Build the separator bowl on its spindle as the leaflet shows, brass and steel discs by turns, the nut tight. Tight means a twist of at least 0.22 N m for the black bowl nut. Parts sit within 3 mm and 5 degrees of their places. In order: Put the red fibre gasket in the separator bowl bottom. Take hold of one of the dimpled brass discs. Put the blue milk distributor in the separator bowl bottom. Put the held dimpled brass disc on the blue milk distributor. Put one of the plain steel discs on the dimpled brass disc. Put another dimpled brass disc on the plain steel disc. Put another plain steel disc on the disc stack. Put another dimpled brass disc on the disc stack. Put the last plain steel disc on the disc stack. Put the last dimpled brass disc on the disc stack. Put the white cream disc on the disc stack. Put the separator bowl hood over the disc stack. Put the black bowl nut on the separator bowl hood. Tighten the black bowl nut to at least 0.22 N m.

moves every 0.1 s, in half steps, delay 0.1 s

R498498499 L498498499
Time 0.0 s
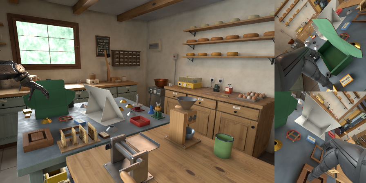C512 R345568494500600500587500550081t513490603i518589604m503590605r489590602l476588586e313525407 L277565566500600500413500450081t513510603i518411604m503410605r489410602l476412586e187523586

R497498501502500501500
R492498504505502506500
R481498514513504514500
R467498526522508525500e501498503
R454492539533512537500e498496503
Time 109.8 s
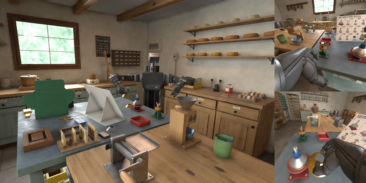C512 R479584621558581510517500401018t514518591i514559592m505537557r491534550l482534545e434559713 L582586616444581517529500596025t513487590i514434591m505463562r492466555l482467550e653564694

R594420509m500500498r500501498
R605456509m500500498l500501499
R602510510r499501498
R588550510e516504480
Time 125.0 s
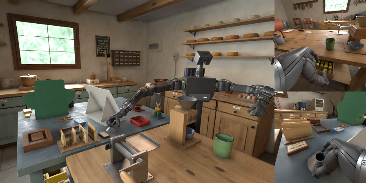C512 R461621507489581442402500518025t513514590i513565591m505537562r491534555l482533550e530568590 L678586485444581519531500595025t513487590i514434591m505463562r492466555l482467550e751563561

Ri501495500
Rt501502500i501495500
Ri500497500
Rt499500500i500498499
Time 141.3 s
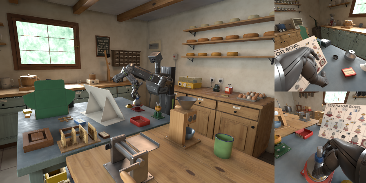C512 R504598622545581462435500424025t513513591i513565591m505537562r492534554l482532548e468539720 L457556613484581557596500527025t513487590i514434591m505463562r492466555l482467550e556551596

R498394506e523424526
R487424523l501500501e508450535
R468486543e483488546
R452542562
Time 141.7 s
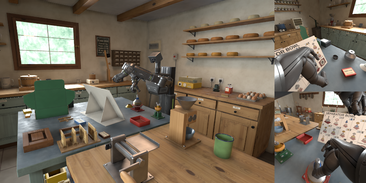C512 R502583624545581462435500424026t514513591i513566591m505537562r492534555l482532550e471527725 L457556613484580557596500527025t513487590i514434591m505463562r492466555l482467550e556551596

R444576571
R444586571
R446590572
R447588570e460566562
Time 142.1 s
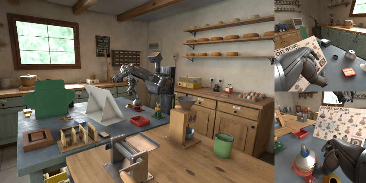C512 R493596635545581462435500424026t514513591i513566591m505537562r492534555l483532550e463534735 L457556613484581557596500527025t513487590i514434591m505463562r492466555l482467550e556551596

R447590570e466564564
R458572558
R477544537
hold
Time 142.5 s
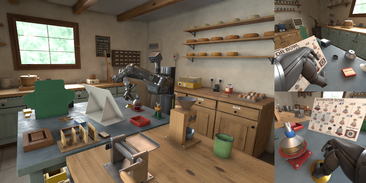C512 R485609646545581462435500424026t514513591i513566591m505537562r492534555l483532550e456546746 L457556613484581557596500527025t513487590i514434591m505463562r492466555l482467550e556551596

R499504504
hold
hold
R500526500
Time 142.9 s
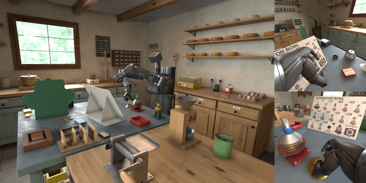C512 R483611647545581462435500424026t514513591i513566591m505537562r492534555l483532550e456548748 L457556613484581557596500527025t513487590i514434591m505463562r492466555l482467550e556551596

R501550498
R503556499
R502544501
R501526503
